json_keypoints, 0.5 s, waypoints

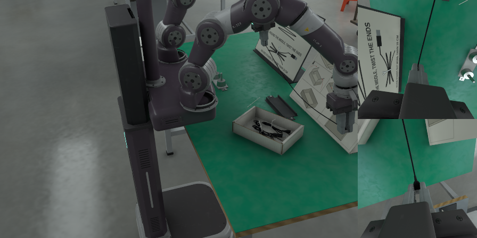R 442 -453 177, 13 -8 -99, 99 -10 13, 14. L 507 229 182, 14 1 -99, -99 5 -14, 2. Base. Camera -221 -1176 838, 17 81 -56, 97 -25 -7
{"right": {"points": [426.4, -443.3, 295.9, 425.0, -451.7, 175.0, 458.3, -455.2, 179.6]}, "left": {"points": [489.6, 228.1, 301.2, 496.1, 229.6, 180.8, 517.7, 228.5, 184.0]}, "base": [0.0, 0.0, 0.000]}

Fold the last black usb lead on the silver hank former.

{"right": {"points": [425.2, -443.5, 296.9, 430.5, -452.7, 176.9, 450.3, -454.7, 179.6]}, "left": {"points": [488.2, 227.4, 302.0, 495.4, 228.9, 181.8, 515.5, 227.9, 184.7]}, "base": [0.1, 0.0, 0.000]}
